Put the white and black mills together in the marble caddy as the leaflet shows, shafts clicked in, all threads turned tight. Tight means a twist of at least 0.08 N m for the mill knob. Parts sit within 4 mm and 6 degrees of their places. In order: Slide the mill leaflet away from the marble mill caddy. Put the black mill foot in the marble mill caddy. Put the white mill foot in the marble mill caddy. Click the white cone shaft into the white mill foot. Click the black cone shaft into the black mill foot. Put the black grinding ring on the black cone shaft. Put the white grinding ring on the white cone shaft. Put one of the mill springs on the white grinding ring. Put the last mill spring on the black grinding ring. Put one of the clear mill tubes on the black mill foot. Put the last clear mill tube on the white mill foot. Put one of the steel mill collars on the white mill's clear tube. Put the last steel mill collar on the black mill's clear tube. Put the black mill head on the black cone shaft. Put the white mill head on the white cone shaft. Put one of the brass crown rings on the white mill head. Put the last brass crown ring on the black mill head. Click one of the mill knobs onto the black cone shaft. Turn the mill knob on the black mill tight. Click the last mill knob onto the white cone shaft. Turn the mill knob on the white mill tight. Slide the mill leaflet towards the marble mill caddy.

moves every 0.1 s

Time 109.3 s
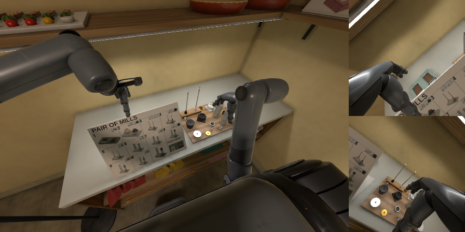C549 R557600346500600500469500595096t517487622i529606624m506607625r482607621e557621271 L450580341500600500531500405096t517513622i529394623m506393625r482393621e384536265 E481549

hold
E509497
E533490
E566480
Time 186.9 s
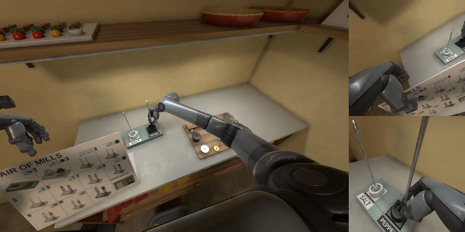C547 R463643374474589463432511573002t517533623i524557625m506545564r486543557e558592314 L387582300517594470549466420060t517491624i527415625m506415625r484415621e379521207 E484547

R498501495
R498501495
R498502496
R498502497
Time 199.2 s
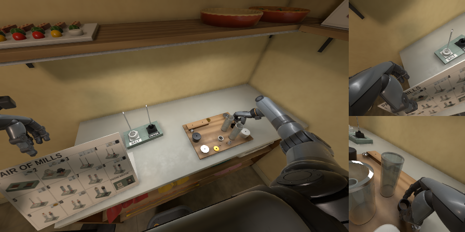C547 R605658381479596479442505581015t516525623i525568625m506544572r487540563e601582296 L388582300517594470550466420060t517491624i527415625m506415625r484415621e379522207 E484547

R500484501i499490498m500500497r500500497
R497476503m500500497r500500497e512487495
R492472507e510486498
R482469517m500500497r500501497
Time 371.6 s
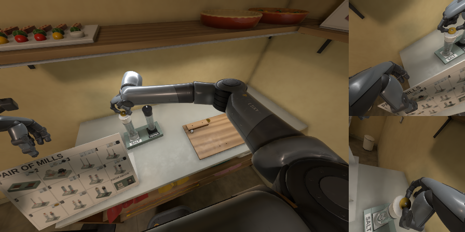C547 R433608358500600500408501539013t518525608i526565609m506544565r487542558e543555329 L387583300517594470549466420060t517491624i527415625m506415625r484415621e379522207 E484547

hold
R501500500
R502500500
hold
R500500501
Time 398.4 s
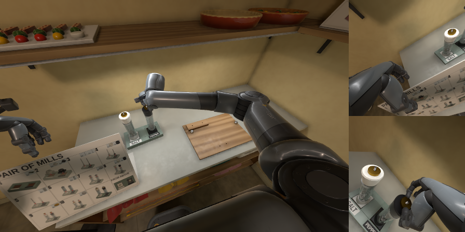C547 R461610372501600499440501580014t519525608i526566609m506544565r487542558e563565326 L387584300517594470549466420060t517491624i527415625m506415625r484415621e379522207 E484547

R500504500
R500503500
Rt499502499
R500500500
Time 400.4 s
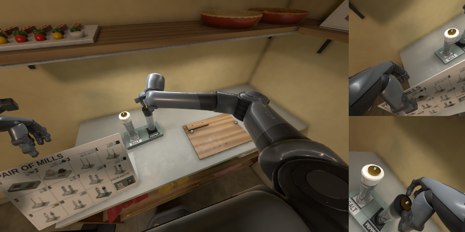C547 R461610372501600499440501580024t517518608i526573609m506544571r487541563e563565326 L387584300517594470550466420060t517491624i527415625m506415625r484415621e379522207 E484547

R506488506m500500503r500500502
R511483508
R516480509
R516483505r500500501
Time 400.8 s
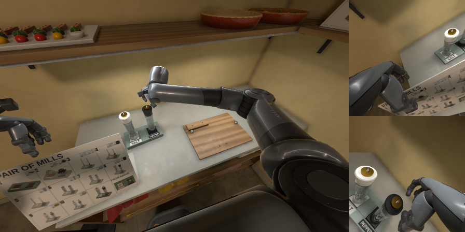C547 R466604375500600499440501580024t517518608i526574609m506544575r487540566e567562326 L388584300517594470549466420060t517491624i527415625m506415625r484415621e379522207 E484547

R514489501
R509495500
hold
hold
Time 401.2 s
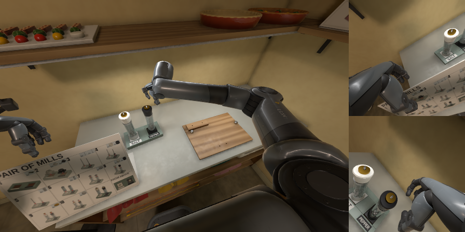C547 R470601376500600499440501580024t517518608i526574609m506544575r487540567e570560325 L387583300517594470550466420060t517491624i527415625m506415625r484415621e379522207 E484547

hold
hold
hold
Rt500498503i500504505m500500504
Rt500491511i501514513m500505522
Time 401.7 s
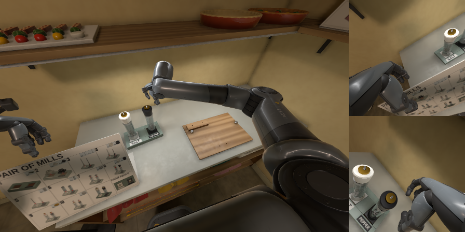C547 R470601376501600499440501580027t517517610i527577613m506543578r487540567e570560325 L387583300517594470550466420060t517491624i527415625m506415625r484415621e379522207 E484547

Rt499479515i502525514m500529543
Rt500474510i502526507m500552542
Rt500479502m500555524
R500500499m500534506
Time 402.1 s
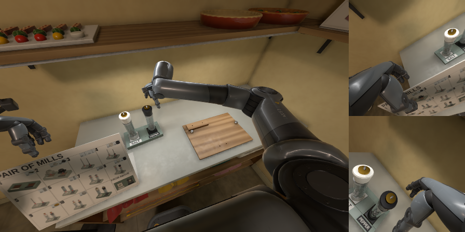C547 R470601376501600499440501580095t517490623i529606624m506597625r487540567e570560325 L387584300517594470549466420060t517491624i527415625m506415625r484415621e379522207 E484547

Rm500516500
hold
hold
hold
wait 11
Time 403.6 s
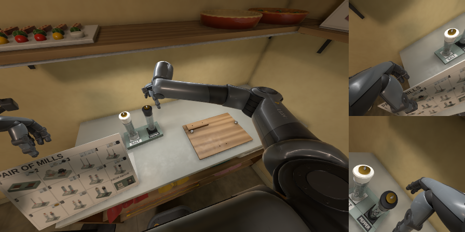C547 R470601376501600499440501580096t517487622i529606623m506607625r487540567e570560325 L387584300517594470549466420060t517491624i527415625m506415625r484415621e379522207 E484547

Re502490501
R500499500e503473503
Re502466503
R500499500e501465502
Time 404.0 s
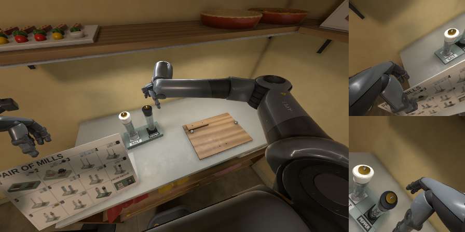C547 R470601376501600499440501580096t517487622i529606623m506607625r487540567e570551326 L387584300517594470550466420060t517491624i527415625m506415625r484415621e379522207 E484547

Re500465500
R500499500e498466499
Re496467498
Re494467497
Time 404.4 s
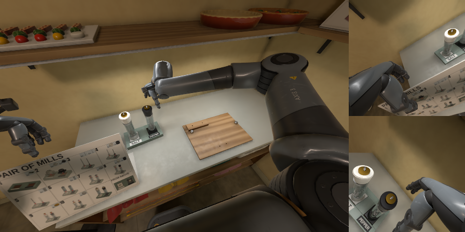C547 R470601375501600499440501580096t517487622i529606623m506607625r487540567e569536326 L387584300517594470550466420060t517491624i527415625m506415625r484415621e379522207 E484547

R500500500501500500500e492469496
Re490469495
R500499500e491474495
Re495486497
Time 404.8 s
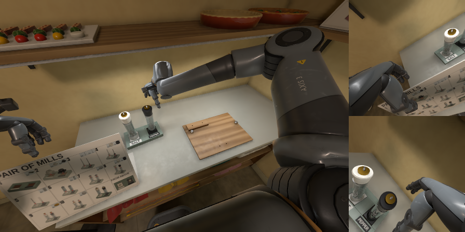C547 R470601376501600500440501580096t517487622i529606623m506607625r487540567e565523324 L388584300517594470549466420060t517491624i527415625m506415625r484415621e379522207 E484547

hold
hold
hold
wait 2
R501500500t500502501
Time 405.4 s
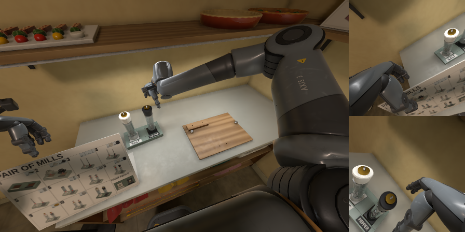C547 R470601376501600500440501580096t517487622i529606623m506607625r487540567e564522324 L387584300517594470549466420060t517491624i527415625m506415625r484415621e379522207 E484547

R507499501t500513502i499494501m500494500
R516499503500501500500t500518502i499489501m500489500
R528505506500503501500i499489501m500489500
R538511508500504501500t500510500i499488500m500489500
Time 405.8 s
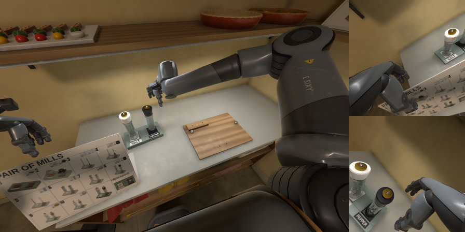C547 R475601377501600500441501580079t517502624i528597625m506599625r487540567e570523323 L388584300517594470549466420060t517491624i527415625m506415625r484415621e379522207 E484547

R545516508499504500500t500511500i499489500m500489500
R548519509499505500500i499489500m500488500e528505489
R548520509500505500500i499489500m500488500e527505488
R548519509500505500500i499490500m500488500e526507488
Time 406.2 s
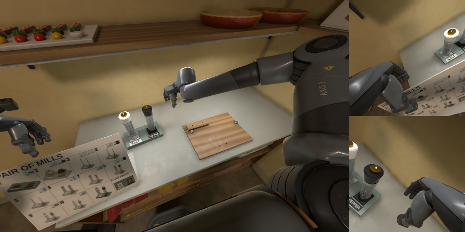C547 R497609381500600499447500585051t517514624i527581625m506582625r487540567e582526318 L387583300517594470549466420060t517491624i527415625m506415625r484415621e379522207 E484547

R549518508500505500500t500502500i500495500m500495500e524506487
R549518508500505500500t500502500i500497500m500496500
R549518508500506499500t500503500i500498500
R549517508500506499500t500504500
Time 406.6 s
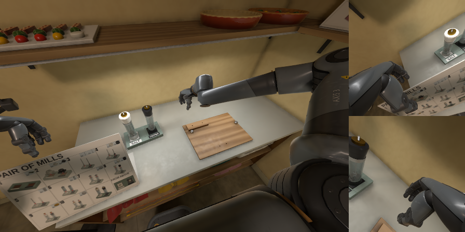C547 R518617385500600499455501589042t517516624i526575625m506575625r487540567e593529312 L387584300517594470549466420060t517491624i527415625m506415625r484415621e379522207 E484547

R549517507500505500500t500503499i500497499m500498499r500500499
R550517506500506500500i500500499m500499500r500500499
R549517505500506500500t500501500i500501500r500499500
R549518505500506500500r500500501e512503488
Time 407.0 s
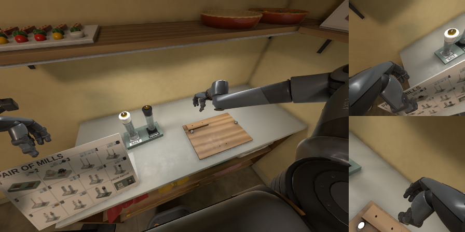C547 R540625387500600499462501593038t517519623i526574624m506574625r487540566e601532306 L387584300517594470549466420060t517491624i527415625m506415625r484415621e379522207 E484547

R549518505500507500500
R549517505501507500500
R549518503501506499500
R549518502500506499500
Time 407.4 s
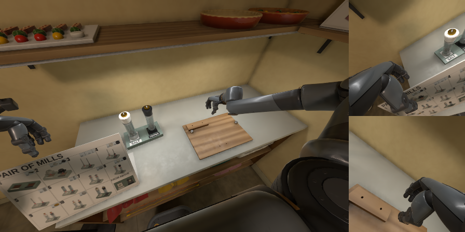C547 R562632389500600500472500596038t517520624i526574625m506574625r487540567e606534301 L387583300517594470549466420060t517491624i527415625m506415625r484415621e379522207 E484547

R549518502500506500500
R549518502500506500500
R549517501500506500500
R549516501500505500500
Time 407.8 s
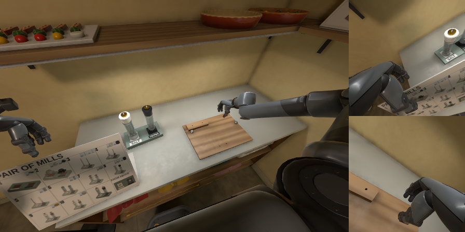C547 R583641390500600499481500598038t517520624i526574625m506574625r487540567e608538298 L387583300517594470549466420060t517491624i527415625m506415625r484415621e379522207 E484547

R549516500500505500500
R548516500501504500500
R545514500501504500500
R538512500500503500500
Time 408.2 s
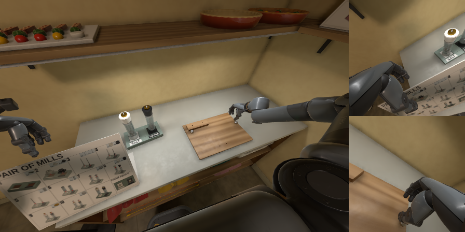C547 R604648390500600500487500599038t517520624i526574625m506574625r487540567e609542298 L387583300517594470549466420060t517491624i527415625m506415625r484415621e379522207 E484547

R526510500500502500500
R515508500
R507505499
R502501500
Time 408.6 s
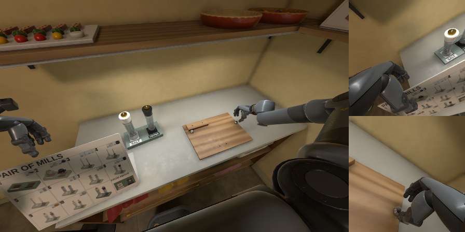C547 R612651390499600500489500599038t517520624i526574625m506574625r487540567e608544300 L387583300517594470550466420060t517491624i527415625m506415625r484415621e379522207 E484547

hold
hold
R500507498t500503500i500497500m500497500
R500514497i500499500m500498500r500500499
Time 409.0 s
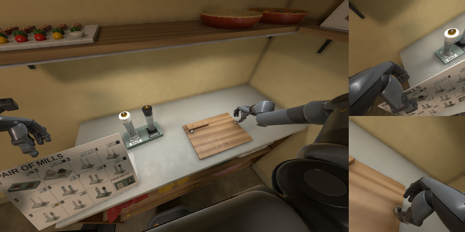C547 R612653389499600500489500599035t517521624i526573625m506572625r487540567e608546300 L388583300517594470549466420060t517491624i527415625m506415625r484415621e379522207 E484547

R500517497t500507499i500497500m500497499r500500498
R500517498t499500500i500499500m500499500r500500499
R500516499t500504499i500497499m500497499
R500512500t500501500i500498500m500498500r500500501
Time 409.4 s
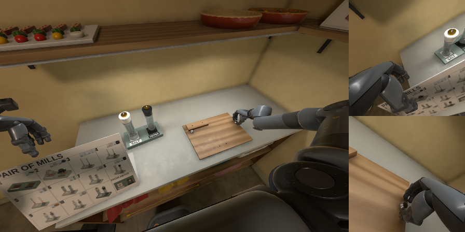C547 R612660389499600500489500599030t517524623i526571624m506570624r487540566e608552299 L387583300517594470549466420060t517491624i527415625m506415625r484415621e379522207 E484547

R499507501t500504500i500496500m500495500
R500503501
Rt500503500i500496500m500496500
Rt500503500i500496500m500495500
